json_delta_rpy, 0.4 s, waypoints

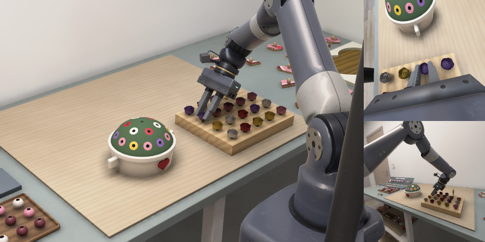R 560 -122 66, -2 61 -80, 100 4 0, 21. Base. Camera -461 935 881, 63 -60 -50, -68 -74 3

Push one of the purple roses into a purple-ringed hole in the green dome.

{"arm": {"position": {"x": -7.4, "y": 9.0, "z": 59.1}, "rotation": {"roll": -4.1, "pitch": -3.8, "yaw": 8.5}, "grip": 0.13}, "base": {"forward": 0.0, "left": -0.2, "turn_left": 0.0}}
